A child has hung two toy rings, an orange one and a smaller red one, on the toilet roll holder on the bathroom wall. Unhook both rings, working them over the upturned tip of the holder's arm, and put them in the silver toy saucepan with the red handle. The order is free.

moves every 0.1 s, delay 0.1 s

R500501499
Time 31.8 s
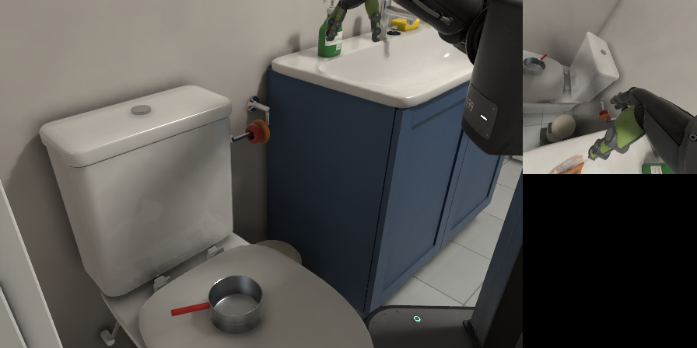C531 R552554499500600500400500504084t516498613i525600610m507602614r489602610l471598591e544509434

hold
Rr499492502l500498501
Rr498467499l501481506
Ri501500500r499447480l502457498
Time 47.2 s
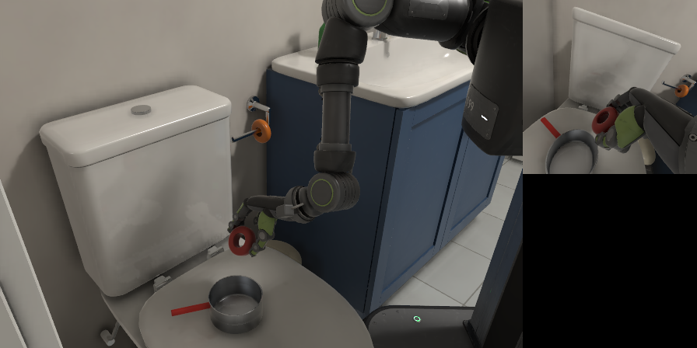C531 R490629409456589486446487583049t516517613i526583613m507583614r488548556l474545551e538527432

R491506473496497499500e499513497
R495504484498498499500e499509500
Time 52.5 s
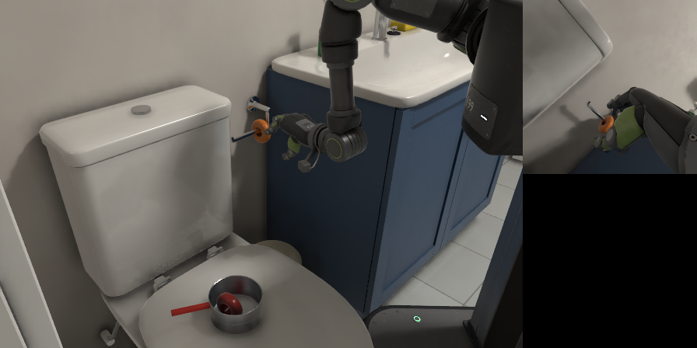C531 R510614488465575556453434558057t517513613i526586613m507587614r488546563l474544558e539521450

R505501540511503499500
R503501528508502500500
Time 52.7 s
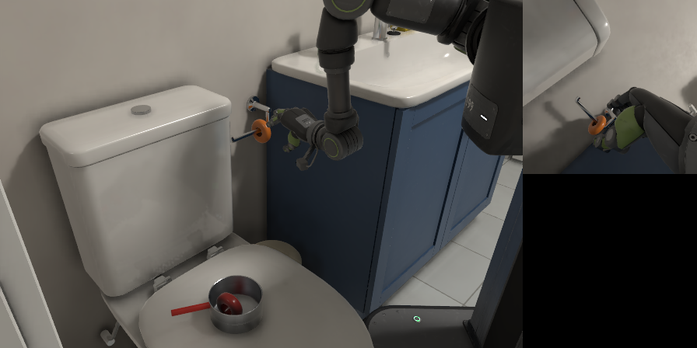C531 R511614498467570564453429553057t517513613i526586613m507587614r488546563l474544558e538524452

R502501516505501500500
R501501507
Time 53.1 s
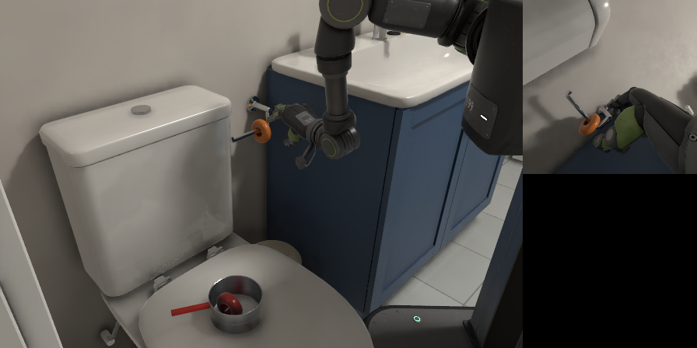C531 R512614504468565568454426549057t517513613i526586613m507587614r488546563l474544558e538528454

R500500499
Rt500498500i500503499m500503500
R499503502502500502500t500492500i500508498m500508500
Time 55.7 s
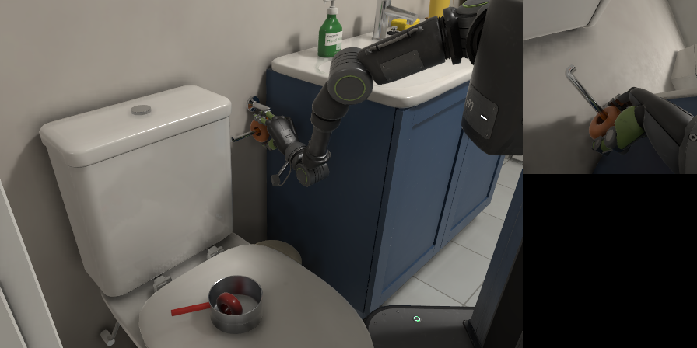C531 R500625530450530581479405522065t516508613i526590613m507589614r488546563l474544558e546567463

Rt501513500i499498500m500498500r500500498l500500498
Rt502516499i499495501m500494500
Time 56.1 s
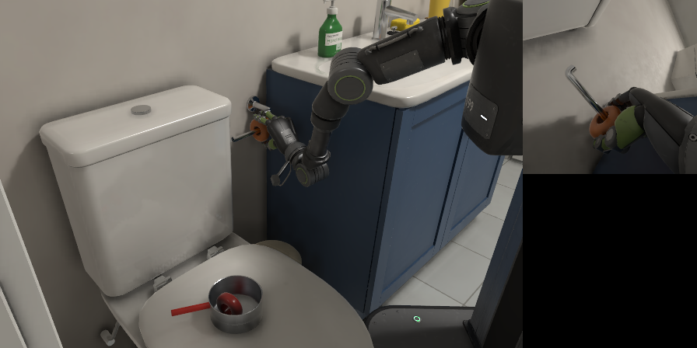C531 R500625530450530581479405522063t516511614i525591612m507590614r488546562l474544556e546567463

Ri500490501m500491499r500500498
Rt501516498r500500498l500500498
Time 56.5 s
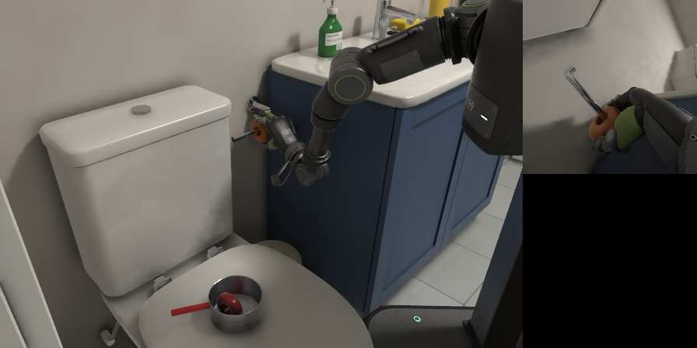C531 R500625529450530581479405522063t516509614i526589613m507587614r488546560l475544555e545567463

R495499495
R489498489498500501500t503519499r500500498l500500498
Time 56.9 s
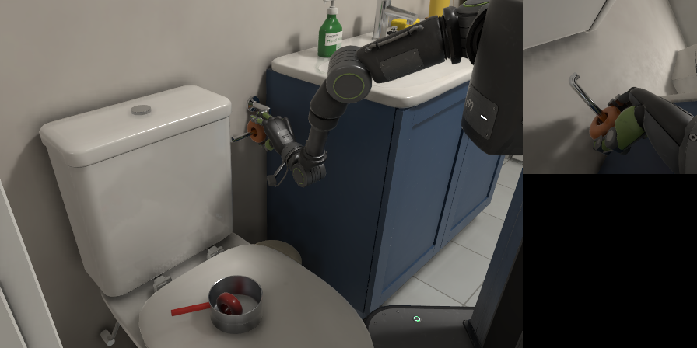C531 R497625526450532580480405525063t516509613i526589613m506588614r488546557l475544552e545565462

R475498476486499503500
R476499478484499504500
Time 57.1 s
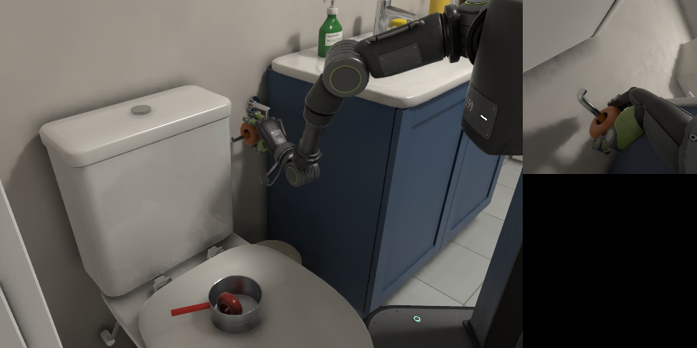C531 R491624521448538577481408533063t516510613i526589613m506588614r488546556l475544552e542562460

R481499483483498504500
R486498486483497504500
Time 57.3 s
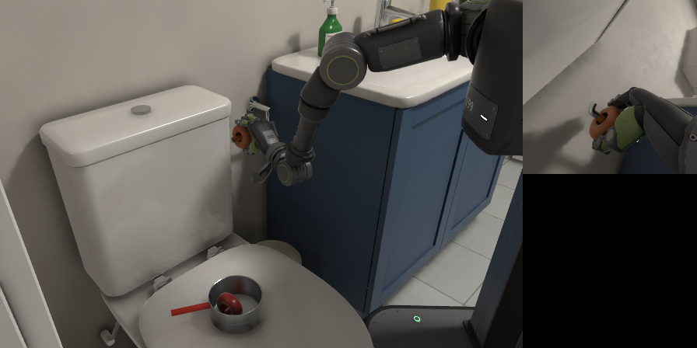C531 R486624517447546571484412544063t516510613i526589613m506588614r488546556l475544552e540558459

R488497488483497504500m500494500r500501499l500501500
R488495489485497504500
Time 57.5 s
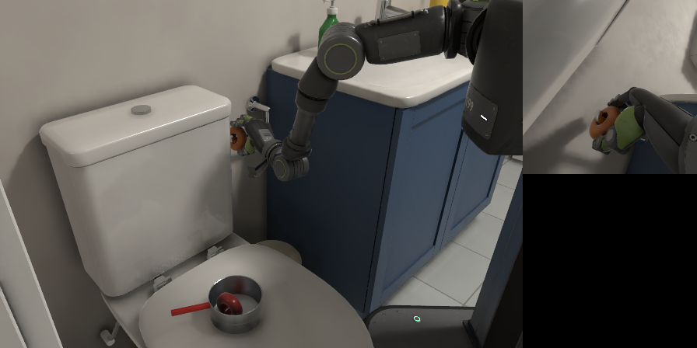C531 R483624514444552564485418555063t516510613i526589613m506588614r488546556l475544552e539553459

R488493489487497504500
R489491488489497502500
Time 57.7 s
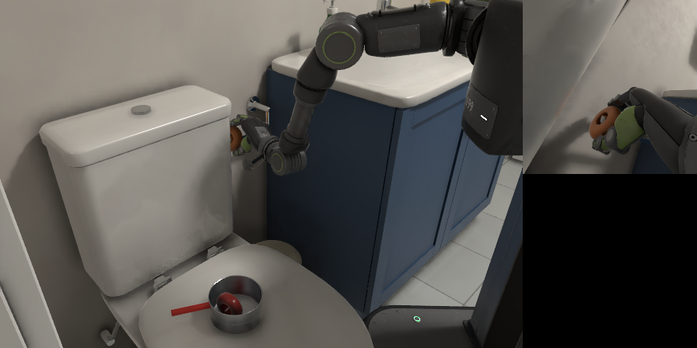C531 R481623511440557556487424563063t516510614i526589613m506588614r488547556l474545551e538548459

R492489486491497500500
R501489482492496497500
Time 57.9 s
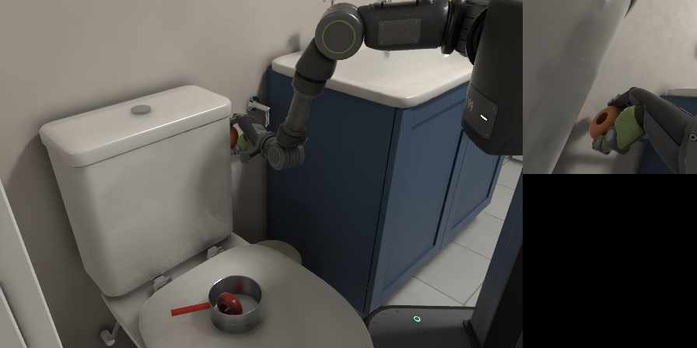C531 R478620509439561550486429569063t516510614i526589613m506588614r488547556l474545551e538543459

R515492477493495495500
R527494472493494494500
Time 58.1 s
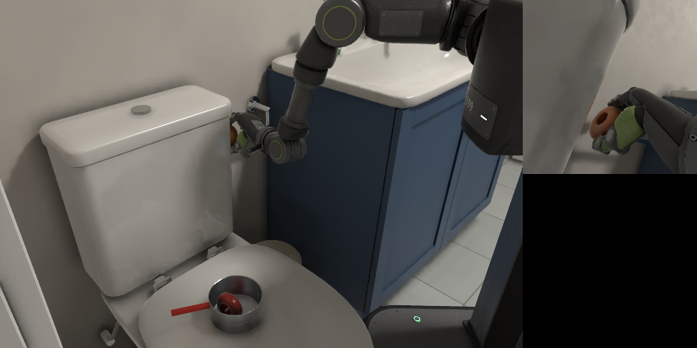C531 R479618504439565545482433572063t516510614i526589613m506588614r488547556l474545551e538537459

R532494468494494494500
R535495465494494494500
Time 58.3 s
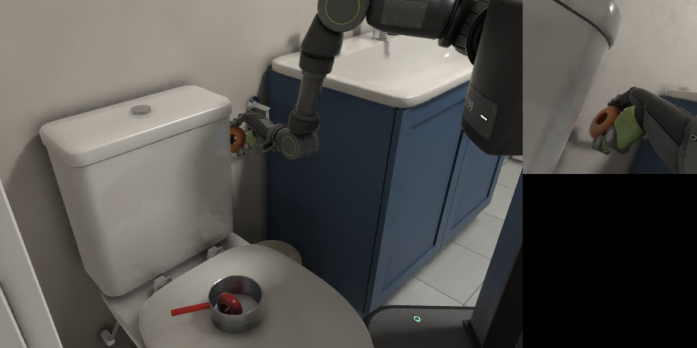C531 R486617498440570538476438575063t516510614i526589613m506588614r488547556l474545551e538531458

R537495464495494493500
R536497462495493493500
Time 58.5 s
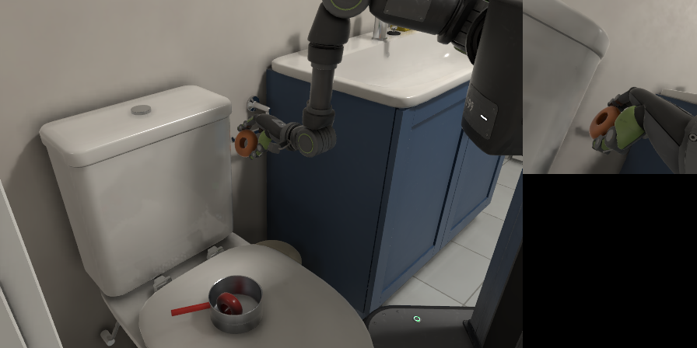C531 R493616490442575533470443576063t516510614i526589613m506588614r488547556l474545551e539525457

R531498458494493493500
R522501454494492493500
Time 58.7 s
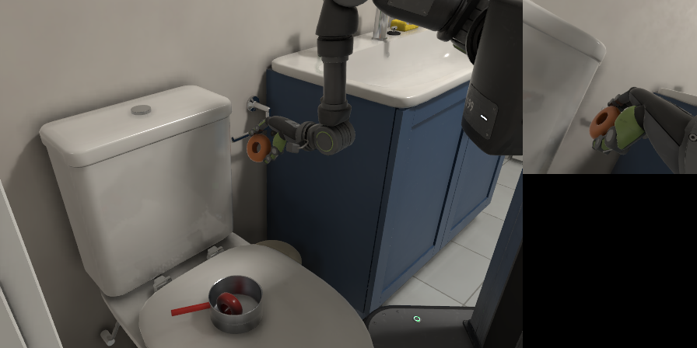C531 R501615482444579527463448577063t516510614i526589613m506588614r488547556l474545551e540520455

R513504451494492492500
R503508449494492492500
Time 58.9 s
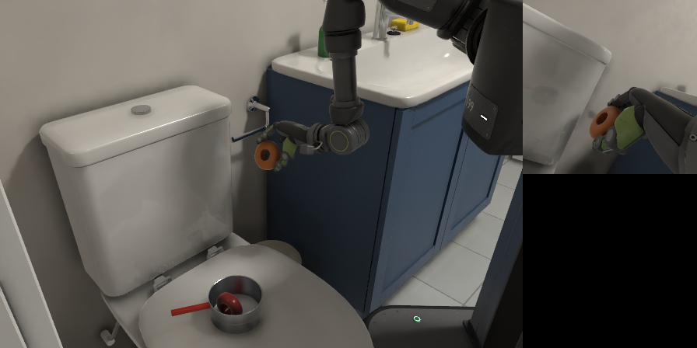C531 R504615474446582521458452577063t516510614i526589613m506588614r488547556l474545551e541517453

R493510449494493493500
R488512450494493493500
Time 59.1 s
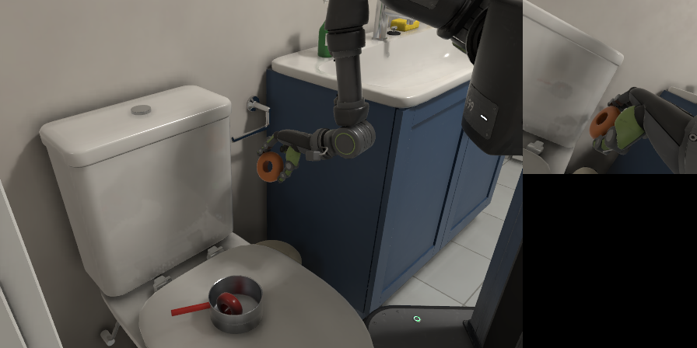C531 R505617460451586513449460576063t516510614i526589613m506588614r488547556l474545551e541515450

R485512450494493493500
R484512451494493494500
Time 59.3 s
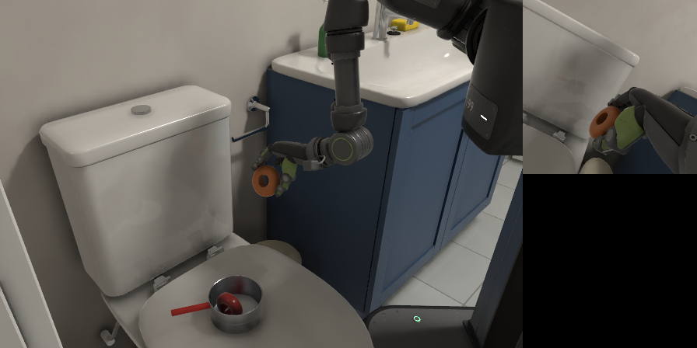C531 R502620449455589507443466575063t516510614i526589613m506588614r488547556l474545551e540516448

R484512451494493494500
R485512450494493493500
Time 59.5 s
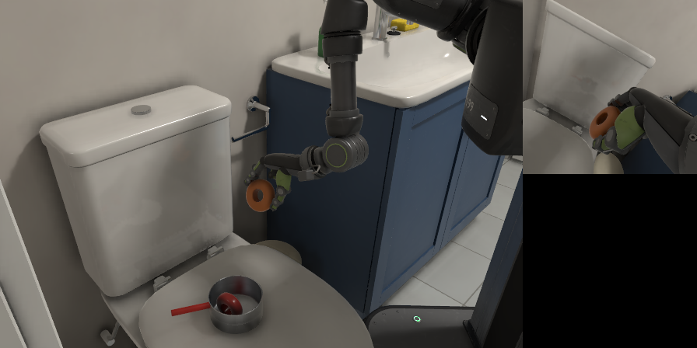C531 R498622438459591501438472573063t516510614i526589613m506588614r488547556l474545551e540517445

R485511451494493493500
R485511451494493494500
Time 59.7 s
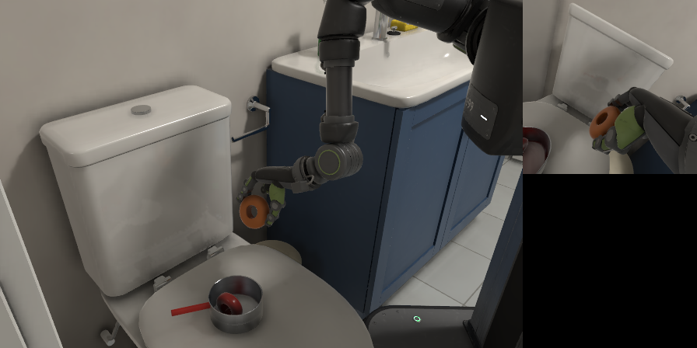C531 R495625428464593495433478571063t516510614i526589613m506588614r488547556l474545551e539519442

R484511451494493494500
R485511453495493494500
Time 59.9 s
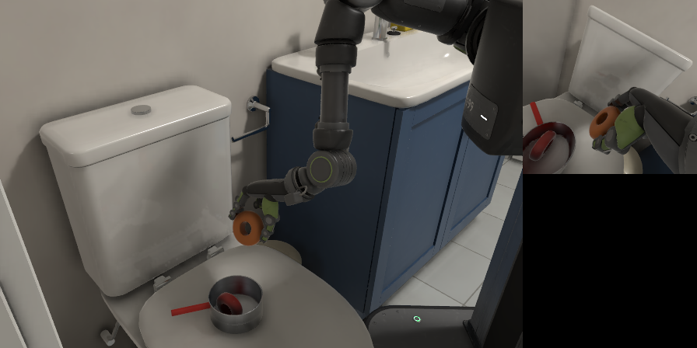C531 R492627417469595490429484569063t516510614i526589613m506588614r488547556l474545551e538521440

R488510459495494495500
R491508468496495496500
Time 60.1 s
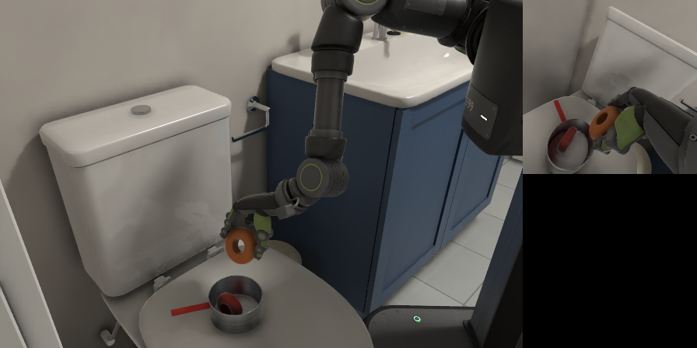C531 R489630407474595485425490566063t516510614i526589613m506588614r488547556l474545551e538524436

R493505480497497497500
R496503489
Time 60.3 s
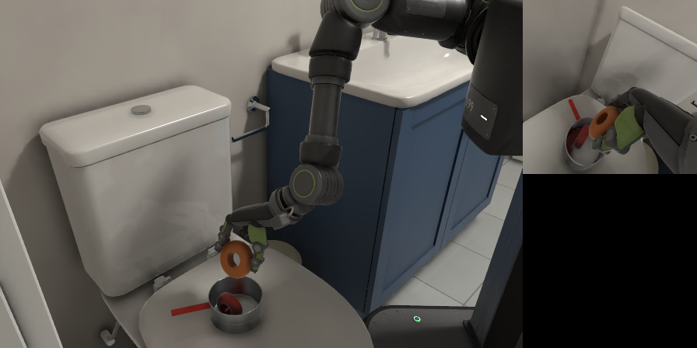C531 R487631401478596482423494563063t516510614i526589613m506588614r488547556l474545551e538527434

R499501496
hold
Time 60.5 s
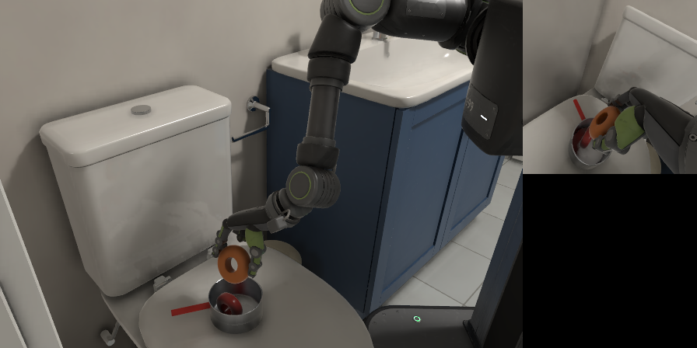C531 R486632399478596481423495563063t516510614i526589613m506588614r488547556l474545551e537528434

hold
hold
hold
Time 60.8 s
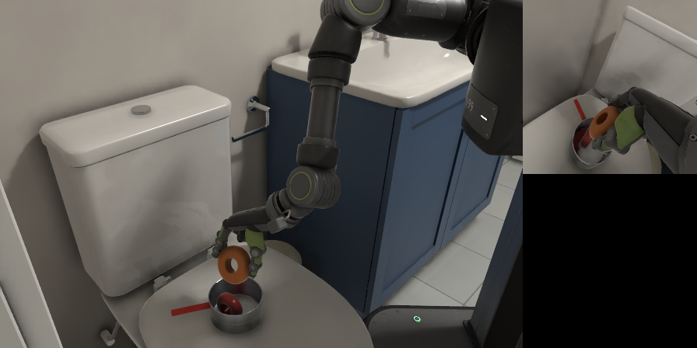C531 R486631399478596481423495563063t516510614i526589613m506588614r488547556l474545551e537528433

hold
R500501501
R500501502
hold
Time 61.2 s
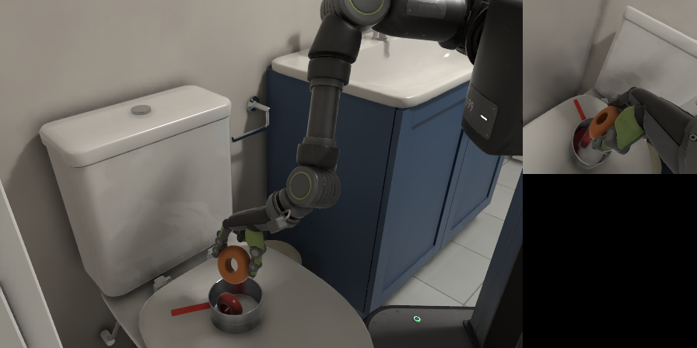C531 R486631399478596481423495563063t516510614i526589613m506588614r488547556l474545551e537528434

hold
hold
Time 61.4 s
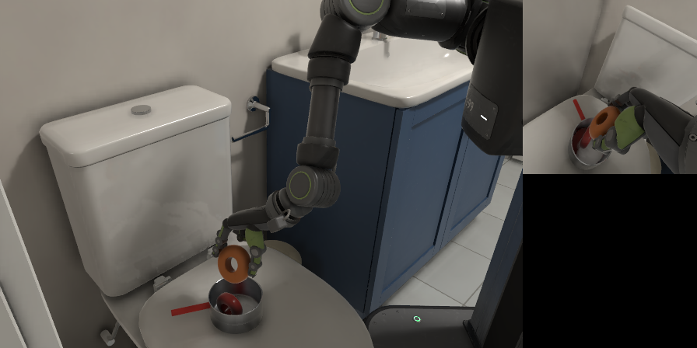C531 R486631400478596481423495563063t516510614i526589613m506588614r488547556l474545551e537528434

R502503502
R504507505
R507514510
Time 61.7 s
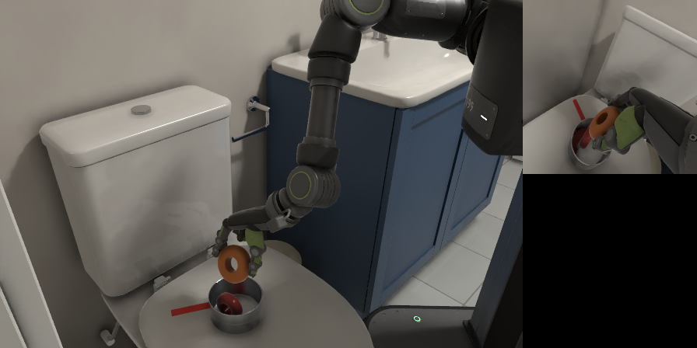C531 R487632400478596481423495563063t516510614i526589613m506588614r488547556l474545551e537528434

R508519513
R506523510
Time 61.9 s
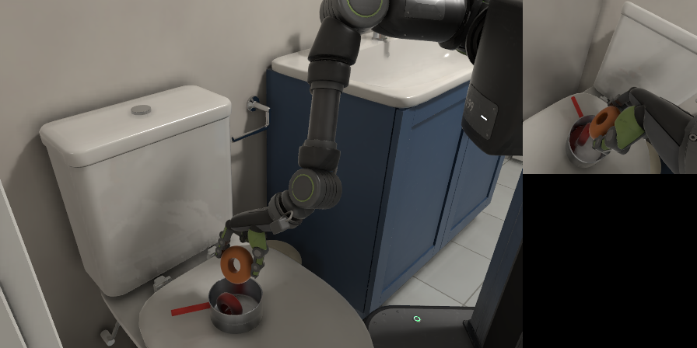C531 R488634402478596481423495563063t516510614i526589613m506588614r488547556l474545551e537529434

R504524506
R502522502
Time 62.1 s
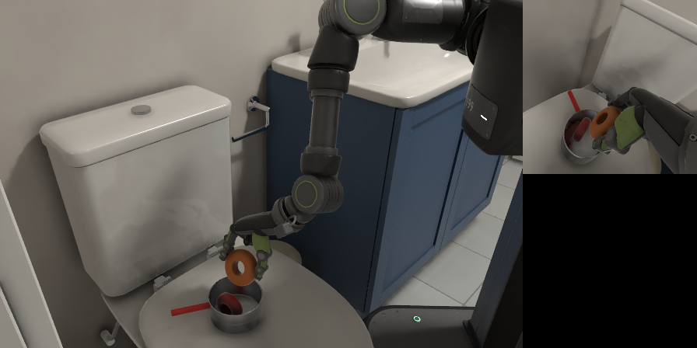C531 R489639404478596481423495563063t516510614i526589613m506588614r488547556l474545551e537532435

R501518500t503518499r500501499l500500499
R500514500
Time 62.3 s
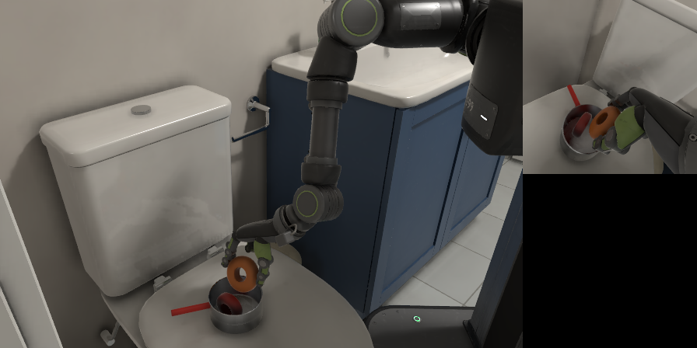C531 R490644405478596481423495563063t516510614i526589613m506588614r488547556l474545551e536536434

R500510500
R500505500
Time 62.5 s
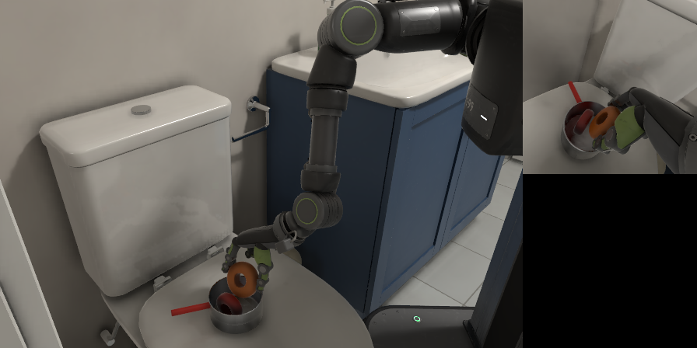C531 R490646405478596481423495563063t517510614i526589613m506588614r488547555l474545551e536539433

hold
hold
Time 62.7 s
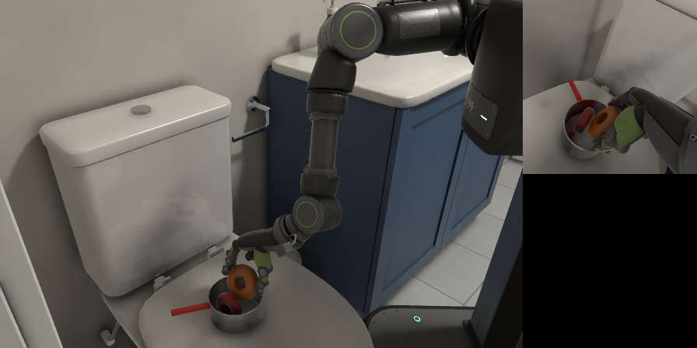C531 R490648405478596481423495563063t517510614i526589613m506588614r488548555l474545550e536540433

Rt501514499i500495501m500495500
Rt500505500i500498500m500498500
Rt500499500i500501500m500501500
